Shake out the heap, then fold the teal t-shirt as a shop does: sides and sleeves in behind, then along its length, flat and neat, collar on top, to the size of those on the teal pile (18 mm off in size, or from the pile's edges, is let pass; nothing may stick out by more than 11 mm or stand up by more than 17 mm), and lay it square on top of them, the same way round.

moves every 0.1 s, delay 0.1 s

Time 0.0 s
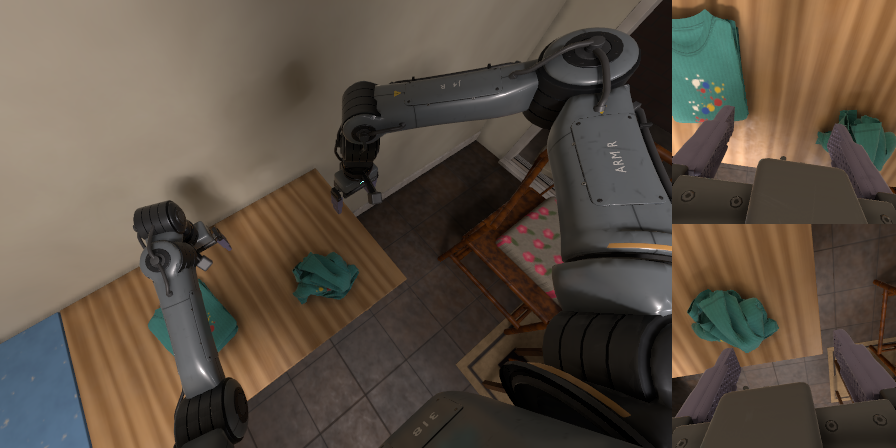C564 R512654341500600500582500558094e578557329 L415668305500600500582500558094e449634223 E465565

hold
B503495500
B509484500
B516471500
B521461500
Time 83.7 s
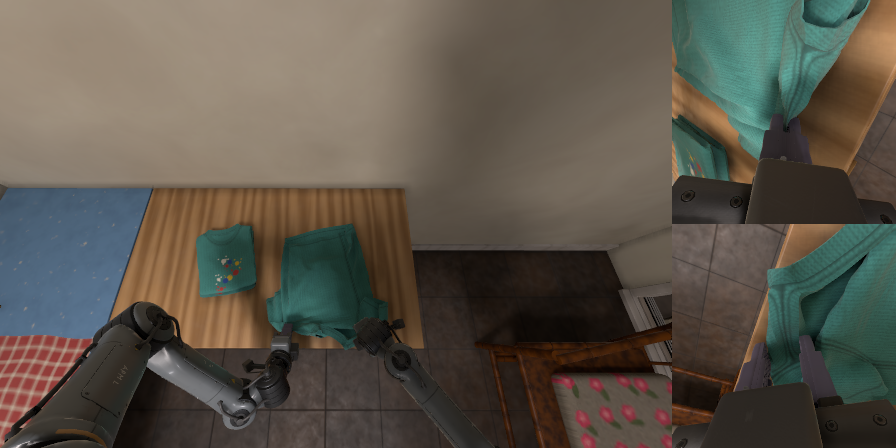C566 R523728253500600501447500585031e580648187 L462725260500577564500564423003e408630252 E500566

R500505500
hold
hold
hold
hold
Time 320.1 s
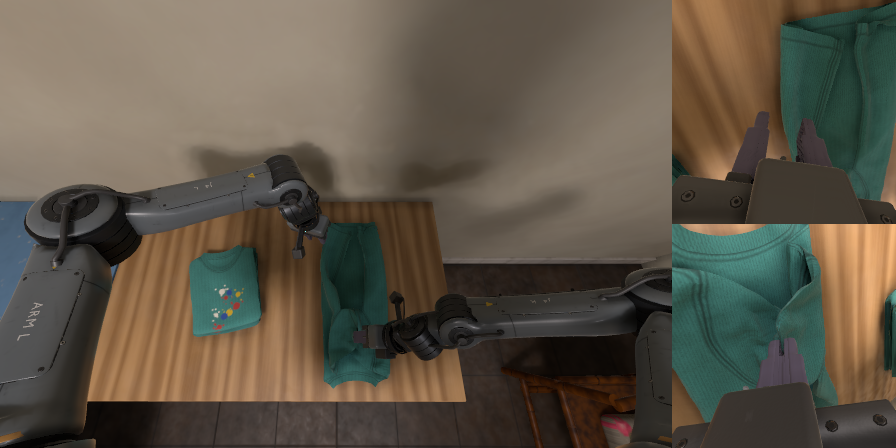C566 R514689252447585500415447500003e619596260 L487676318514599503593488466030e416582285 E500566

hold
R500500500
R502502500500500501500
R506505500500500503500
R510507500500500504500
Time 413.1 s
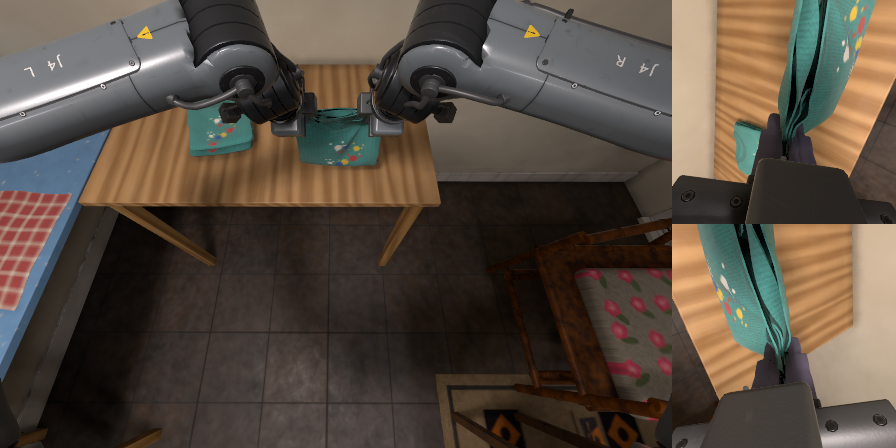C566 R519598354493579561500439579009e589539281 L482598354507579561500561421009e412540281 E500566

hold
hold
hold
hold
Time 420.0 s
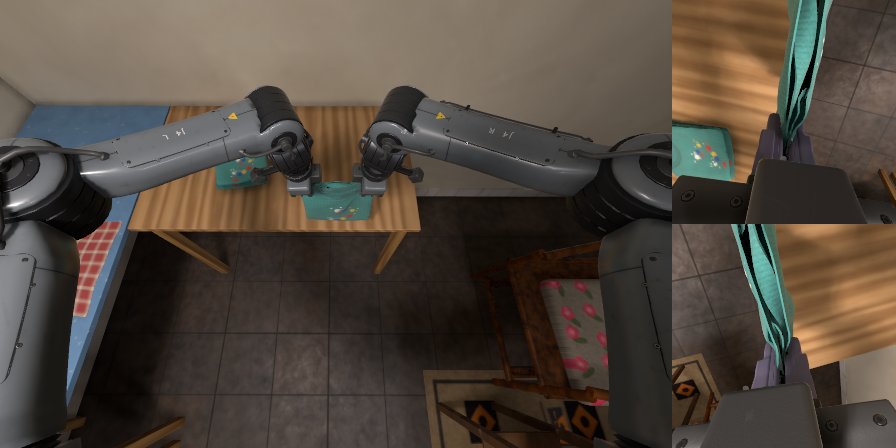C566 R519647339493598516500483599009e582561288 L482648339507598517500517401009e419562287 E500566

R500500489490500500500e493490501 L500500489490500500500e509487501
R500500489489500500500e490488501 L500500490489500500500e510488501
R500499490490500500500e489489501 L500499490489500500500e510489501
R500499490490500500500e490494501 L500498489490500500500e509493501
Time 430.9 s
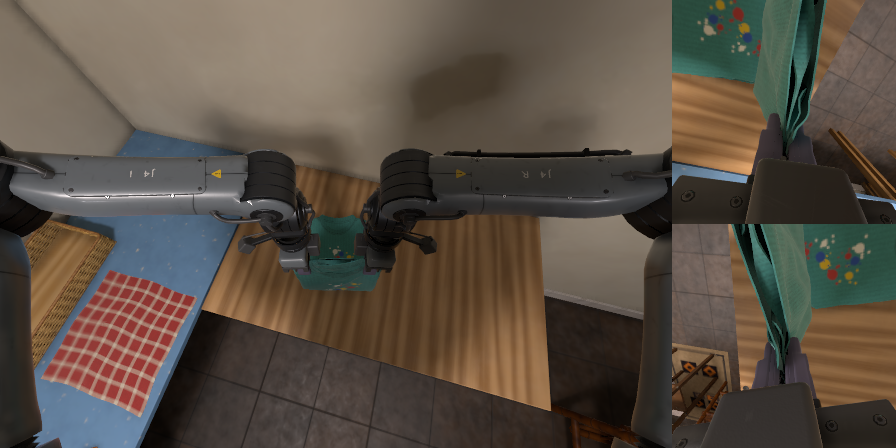C566 R519647285493598481500519598009e592555284 L483647285507598481500481402009e410554284 E500566

R500499484 L500500484 B517500500
R500499485 L500500484 B516500500
R500500483 L500500484 B516500501
R500501483e501498499 L500500484e498498500 B516500501
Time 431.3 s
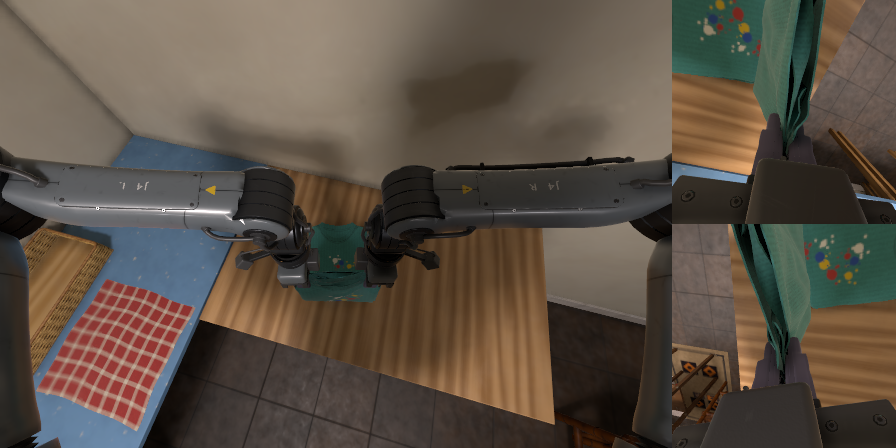C566 R519647278493598481500519598009e593556283 L482647278507598481500481402009e408555283 E500566

R500500485 L500499485 B515500500
R500500486 L500500485 B515500500
R500500485 L500500485 B515500500
R500499486 L500499487 B514500500
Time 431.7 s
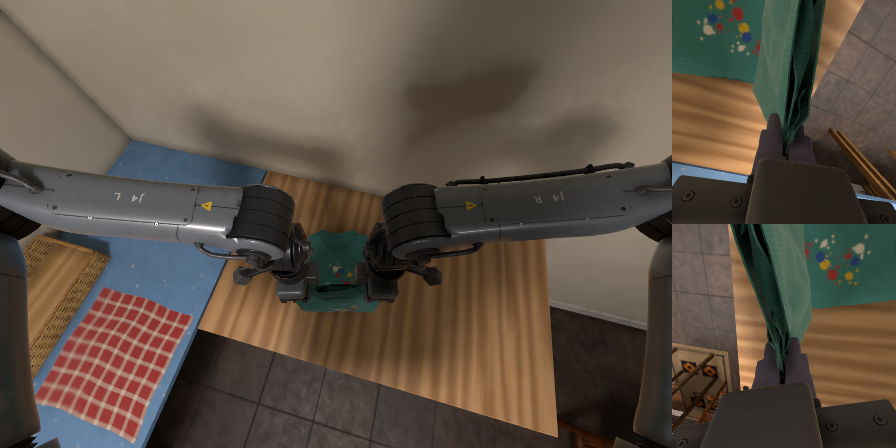C566 R519647272493598481500519598009e594556283 L483647271507598481500481402009e408555283 E500566

R500500487 L500500487 B513500500
R500500487 L500501487 B513500500
R500500488 L500500487 B512500500
R500500488 L500500488 B512500500
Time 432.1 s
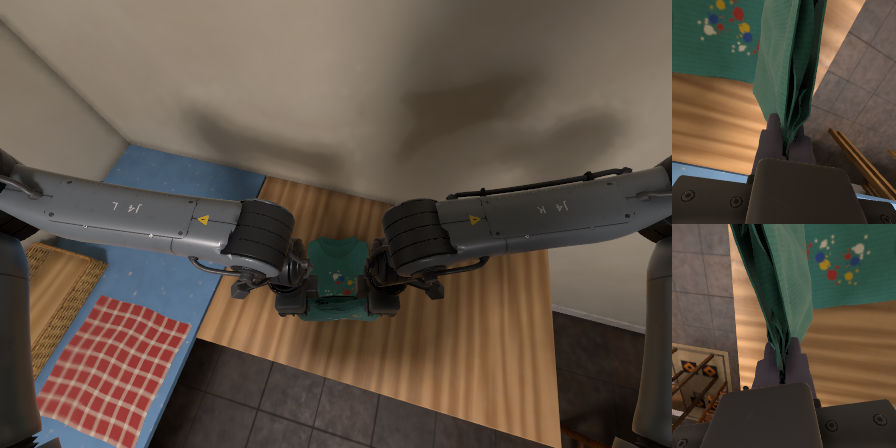C566 R519647266493598481500519598009e594556283 L483647266507598481500481402009e408556283 E500566

R500500488 L500500488 B511500500
R500500490 L500500490 B510500500
R500500490 L500500491 B510500500
R500500491 L500500491 B509500500
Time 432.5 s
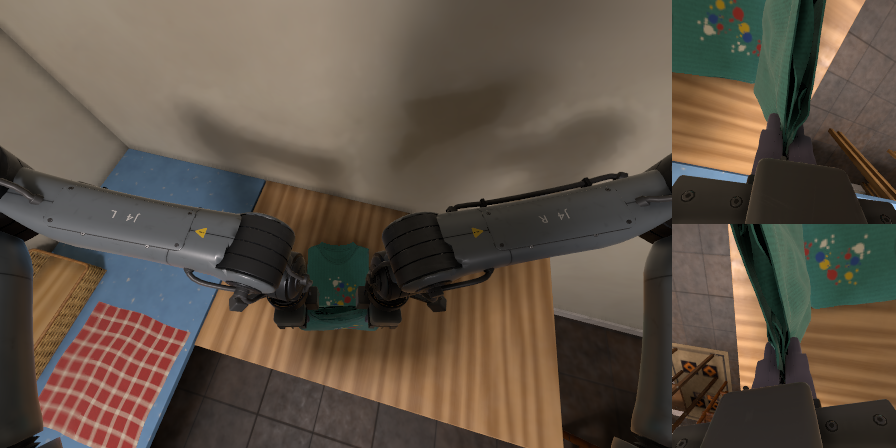C566 R519647261493598481500519598009e593557284 L483647261507598481500481402009e409557283 E500566

R500499493 L500499492 B508500500
R500500492 L500500492 B507500500
R500500493 L500500493 B507500500
R500500494 L500500494 B506500500
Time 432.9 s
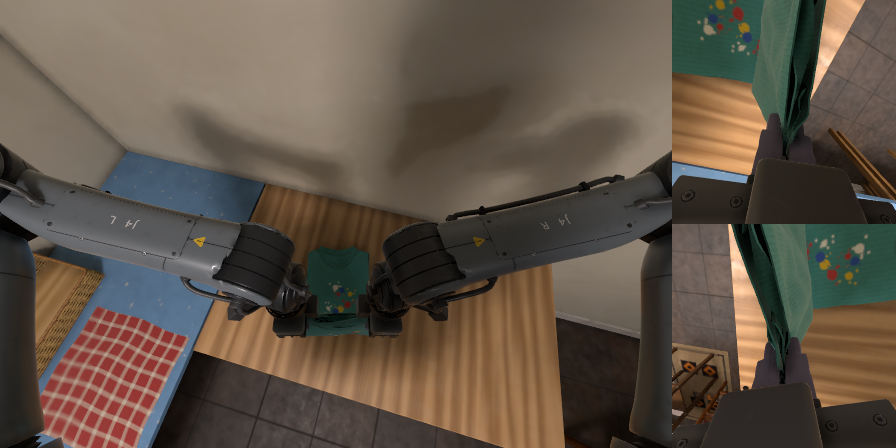C566 R519647258493598481500519598009e593558284 L483647257507598481500481402009e409557284 E500566

R500500495 L500500496 B505500500
R500500496 L500500496e501497500 B504500500
R500500497 L500500496 B503500500
R500500497 B503500500
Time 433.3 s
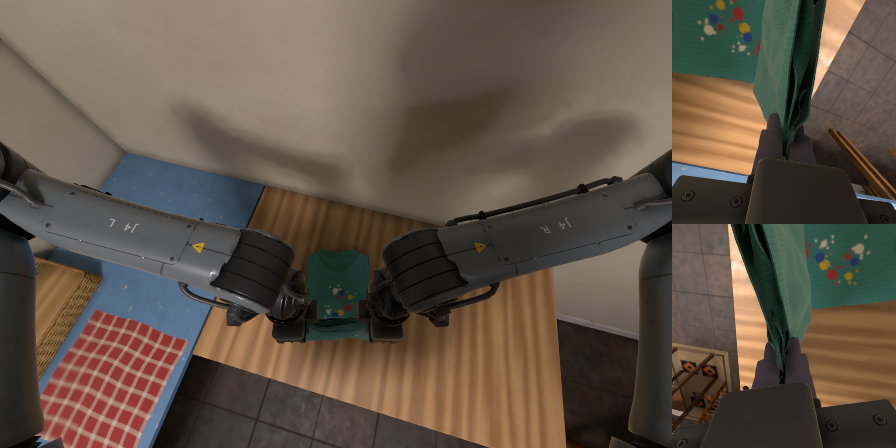C566 R519647256493598481500519598009e593558284 L483647256507598481500481402009e410556284 E500566

hold
L500500500
hold
L500500499
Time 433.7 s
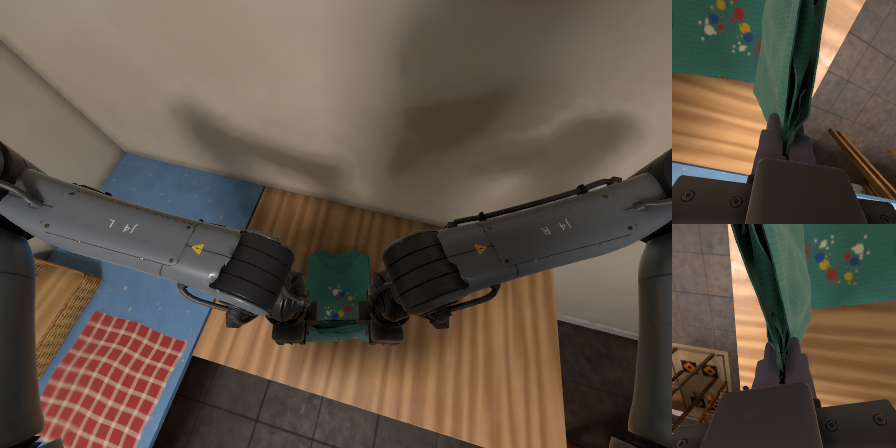C566 R519647255493598481500519598009e593558284 L483647255507598481500481402009e410556284 E500566

hold
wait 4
R500502500 L500502500
R500509500e500509500 L500509500e500509500
R500517500e500517500 L500517500e500517500
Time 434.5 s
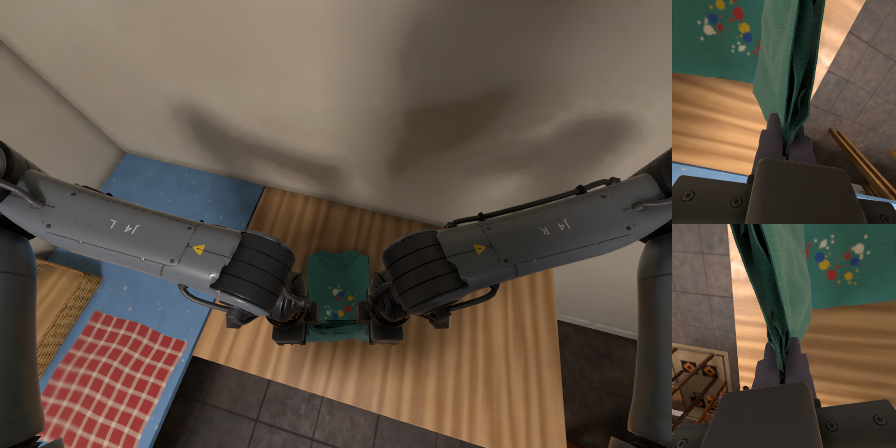C566 R519648256493598481500519598009e592558284 L483648255507598482500481402009e410557284 E500566

R500521499e500521500 L500521499e500521500
R500520500e500520500 L500520500e500520500
R500516500e500517500 L500516500e499518499
R500508500e500510499 L500509500
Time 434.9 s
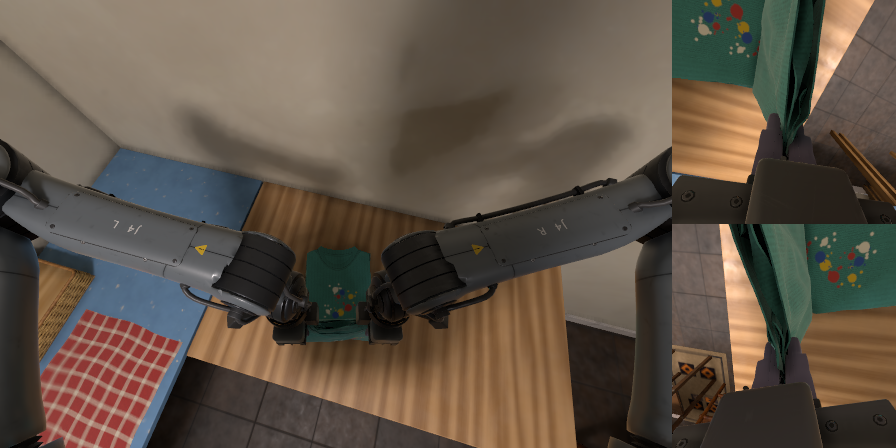C566 R519648255493598481500519598009e592558284 L483648255507598481500481402009e410557284 E500566

R500502500
hold
hold
hold
hold
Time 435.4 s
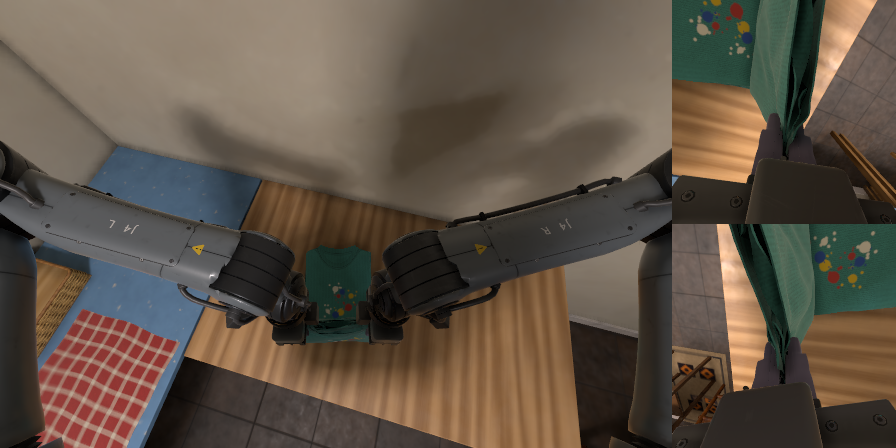C566 R519647256493598481500519598009e593558284 L483647255507598481500481402009e410557284 E500566

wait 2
R500502505498500500500 L499502506498500500500
R500504511497500500500 L499504512496500500500
R500505514496500500500 L499505514496500500500
R500505513496499500500 L499505513496500500500
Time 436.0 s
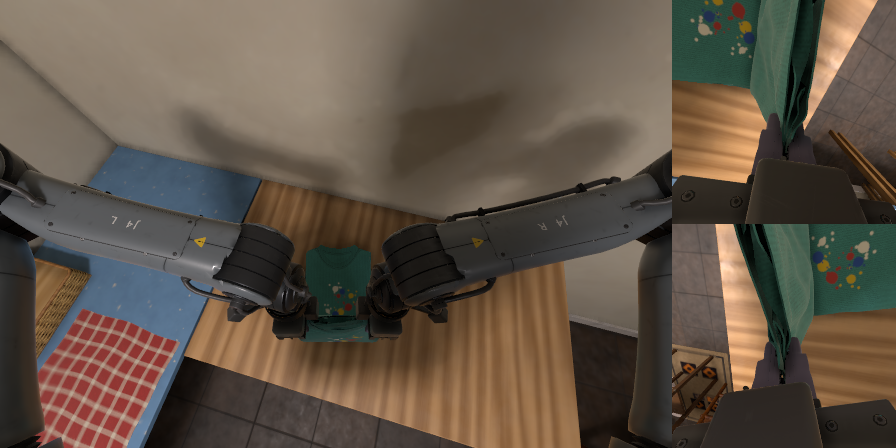C566 R519648259493597478501522598009e594559284 L482648259507597478500478403009e408558283 E500566

R500505513496499500500 L498505513496500500500
R500506513496500500500 L499505514496500500500
R500507513497500500500 L500506514497499500500
R500508513497500500500 L500508513497499500500
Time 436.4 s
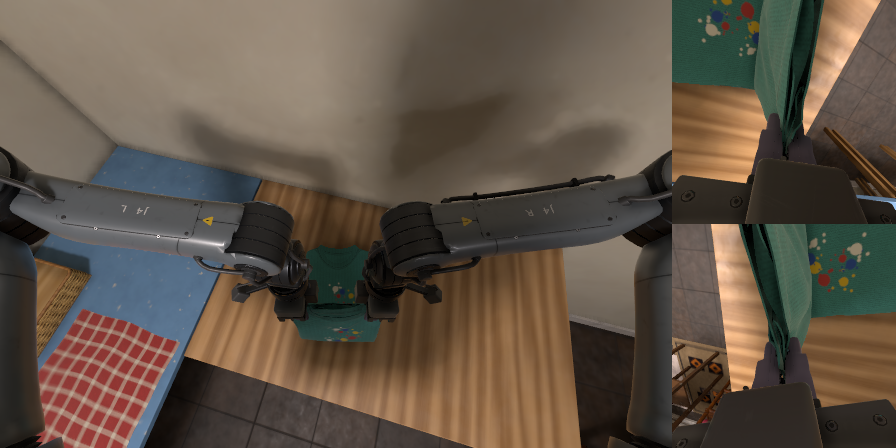C566 R519651265493596472500528596009e594561284 L482651265507596472500472404009e408560283 E500566

R500509513496500500500 L499509513496500500500
R500509513496500500500 L500509513497500500500
R500509514497500500500 L500509513497500501500
R500509513497500500500 L500509513497500500500e507500502
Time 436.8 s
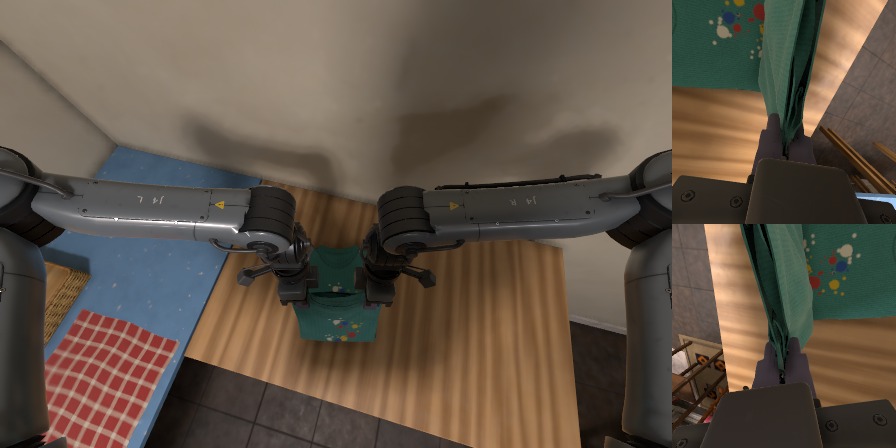C566 R519655271493594467500533594009e592564285 L482655271507594467500467405009e409562284 E500566

R500509513497500500500 L500509513497500500500e507502502
R500509513496500500500 L500509514496500500500e507504503
R500509514496500500500 L500510514496500500500e507507503
R500510513496500500500 L500510514497500500500e508505503
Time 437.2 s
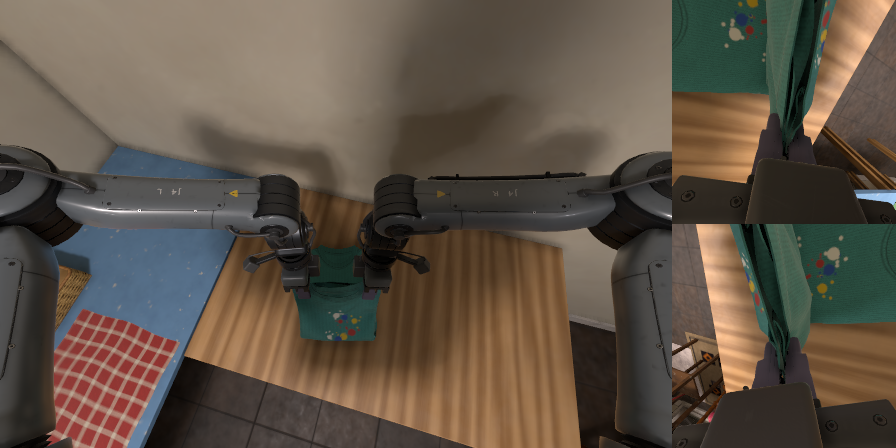C566 R519659277493592462500538592009e589566286 L482659277507592462500462407009e412564285 E500566

R500511513496500500500 L500510513496500500500e509505504
R500512514497500500500 L500511513496500500500
R500511514497500500500 L500512513496500500500
R500510512496500500500e488503503 L500510513497500500500
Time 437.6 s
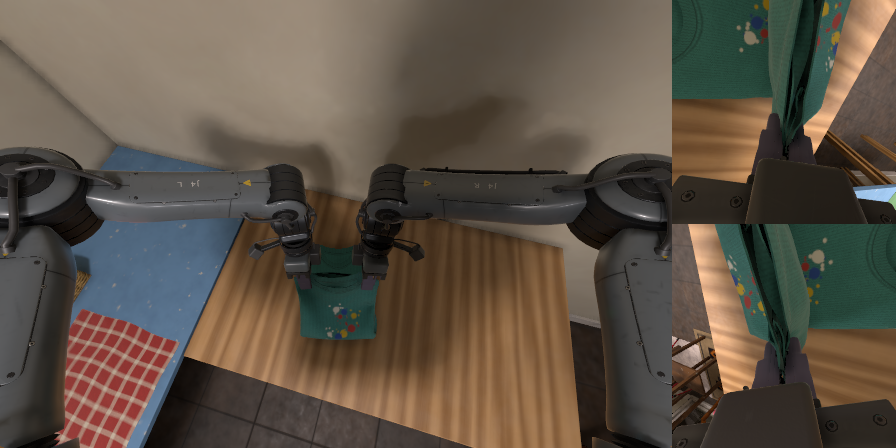C566 R519663283493590457501543590009e585568287 L482663283507590457500457410009e417566287 E500566

R500506507e492501502 L500506508498500500500
R500501503e497499500
hold
hold
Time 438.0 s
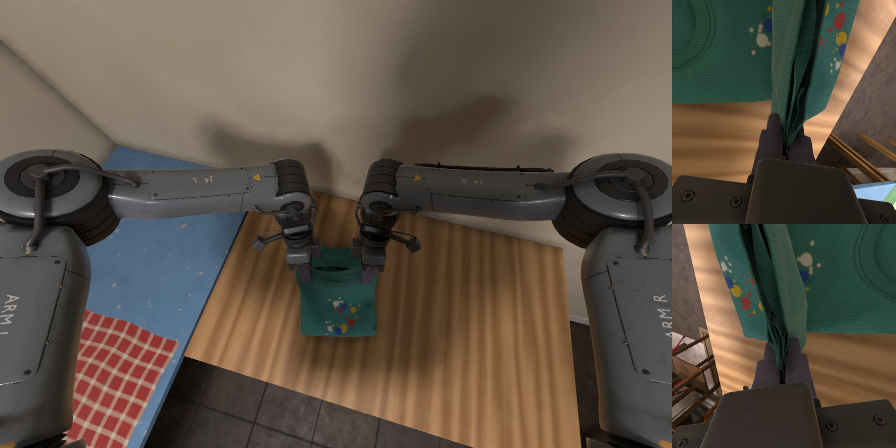C566 R519666286493589455501545589009e582569288 L482666286507589455500455411009e419568287 E500566

hold
hold
hold
L500499499
hold
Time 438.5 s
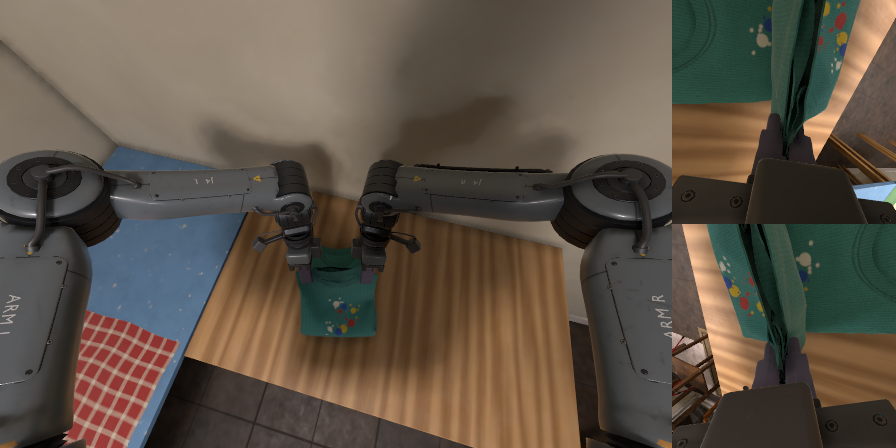C566 R519666286493589455501545589009e582569288 L482666285507589455500455411009e419568287 E500566

hold
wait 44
R500504504498499501500 L500504505498500500500
R501508508 L500508509
R501509510497500500500 L500509511498500500500
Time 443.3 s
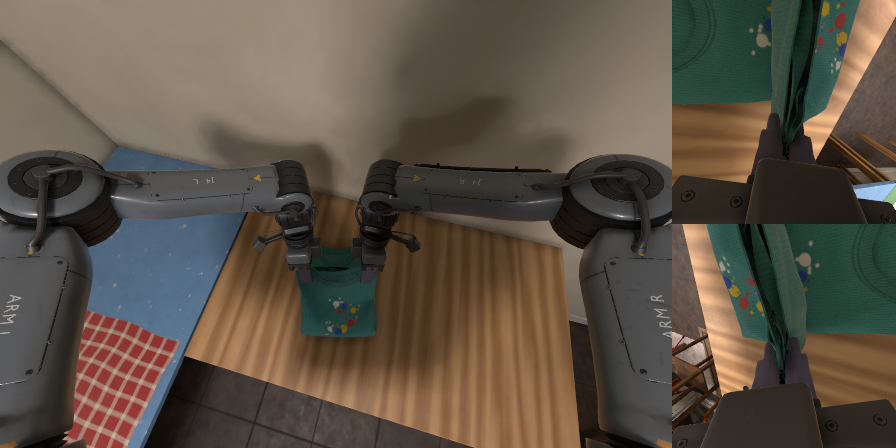C566 R519668287493588454500546589009e581570288 L482667287507588453500453412009e421569288 E500566

R500509510 L500509510497500501500
R500509510498500500500 L500509510
R500508510498500500500 L500509510498500500500
R500508510497500500500 L499509511498500500500
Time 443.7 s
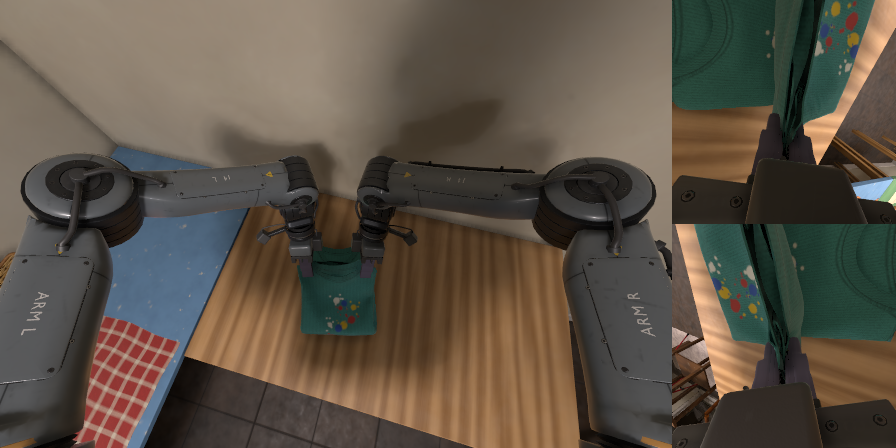C566 R519671291493587451500549587009e576572289 L482671291506587451500451413009e427571289 E500566

R500509509 L500509510497500500500
R500510508498500501500 L500509508
R500510508497500501500 L500510507498500500500
R500510507497500500500 L500511507497499500500
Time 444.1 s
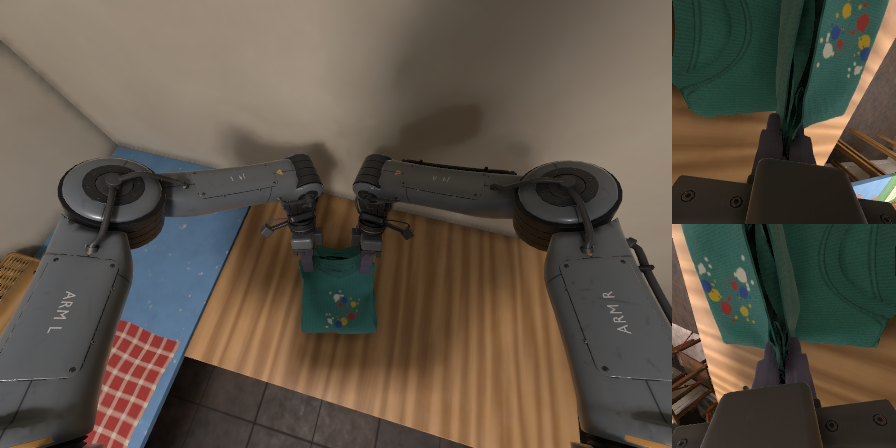C566 R519676295492585448500553585009e570576289 L482675296506585448500448415009e433574289 E500566

R500511506498500500500 L500511507
R500511507498500500500 L500511507498500500500
R500510507498500500500 L500510507497500500500
R500510507497500499500 L500510507
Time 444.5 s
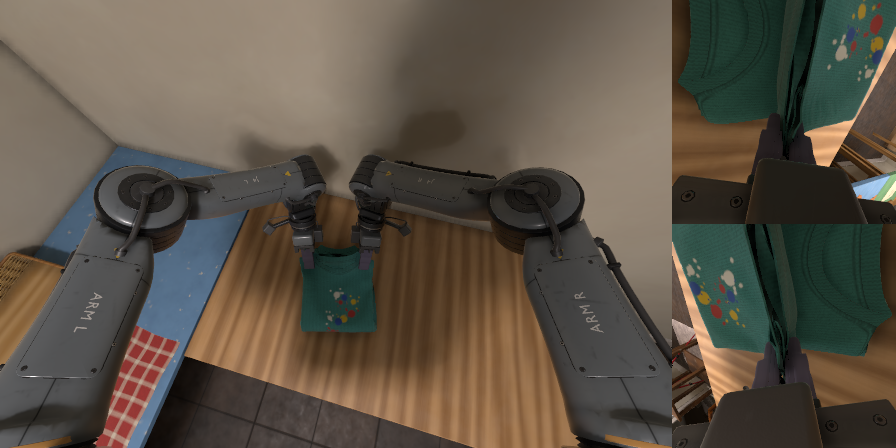C566 R519680299492583445500555583009e563579289 L482680299507583444500444417009e440579289 E500566

R500510506 L500510506498500500500
R499506503499500500500 L499506504
R501502501
hold
